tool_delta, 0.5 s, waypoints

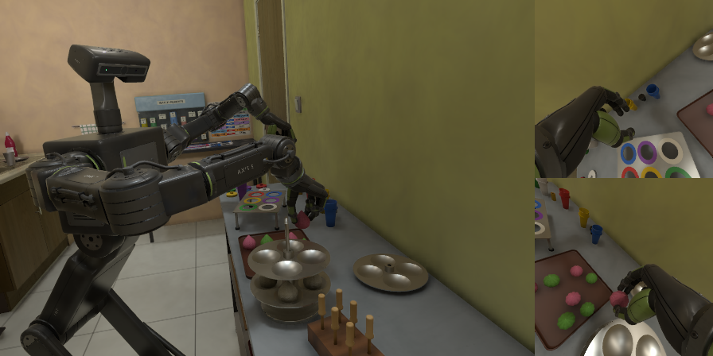R 67 310 783, -12 98 17, 83 0 55, 28, tips 15 25 124, 24 67 125, 6 69 125, -10 41 62, -21 39 57. L 37 207 1164, 0 100 0, -99 0 -12, 32, tips 15 -23 124, 24 -70 125, 6 -70 125, -10 -40 66, -22 -39 60. Base. Camera 479, -2 25 97, 100 7 0

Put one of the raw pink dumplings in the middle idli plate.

R407458473498500511485t500503500i500498499m500499500r500500500l501500501 L500500500t500501500i500500500r500500500l500500500 B500500500
